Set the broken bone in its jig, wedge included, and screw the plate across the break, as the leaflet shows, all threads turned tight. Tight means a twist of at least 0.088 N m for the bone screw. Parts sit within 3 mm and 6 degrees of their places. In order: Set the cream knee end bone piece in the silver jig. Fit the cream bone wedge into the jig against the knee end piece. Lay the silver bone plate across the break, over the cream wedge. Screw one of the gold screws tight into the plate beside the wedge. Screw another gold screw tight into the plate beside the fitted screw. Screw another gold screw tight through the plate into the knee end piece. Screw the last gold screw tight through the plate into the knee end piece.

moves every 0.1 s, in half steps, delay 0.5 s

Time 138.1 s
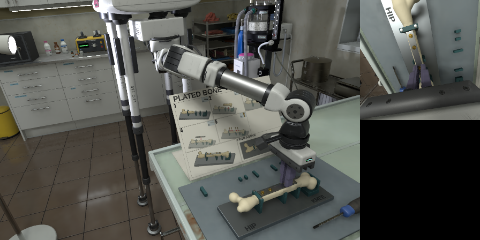C526 R564622377500600500477500597007e497544435

hold
R500500500500492500500
R500500500500454500500
R500500500500412500500
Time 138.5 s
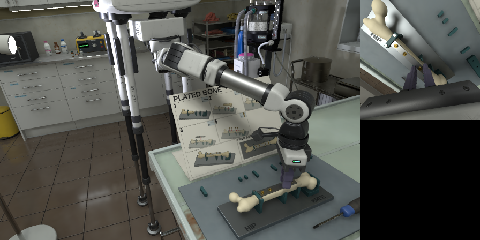C526 R563622377500600501517500599017e497543435

R500500500502392500500
R500500500500388502500
R500500500500386500500
R500500500500386500500
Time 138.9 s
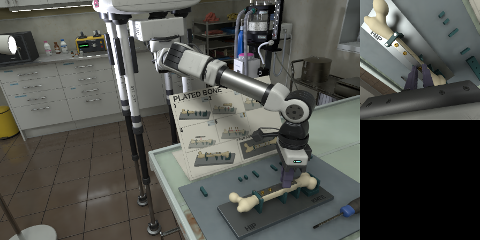C526 R563622377500600500511500599013e497543435

R500500500500386500500
R502500500500388500500
R500500500502388500500
R500500500502386500500
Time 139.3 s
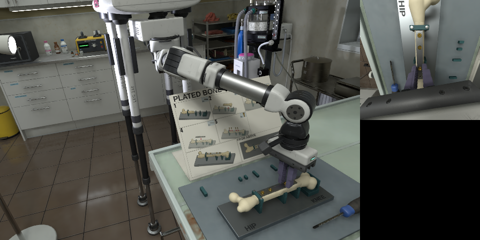C526 R563622377499600500437499578013e496545435

R500500500500386500500
R500500500500388500500
R500500500500388500500
R500500500502388500500
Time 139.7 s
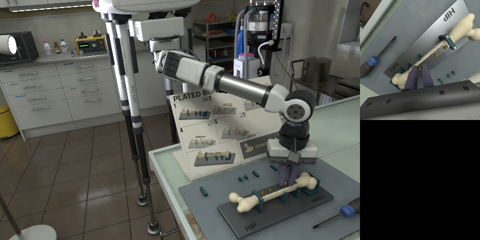C526 R564622377499600501400499495013e495549434

R500500500502386500500
R500500500500386500500
R500500500500388500500
R500500500502388500500
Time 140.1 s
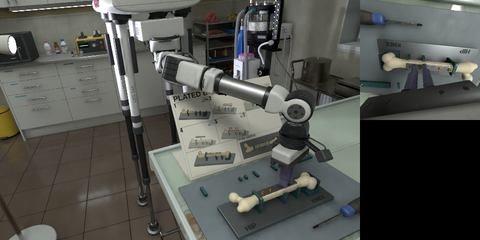C526 R563622377499600501437500422013e494551433

R500500500502386500500
R502500500500386500500
R500500500500388500500
R500500500500388500500
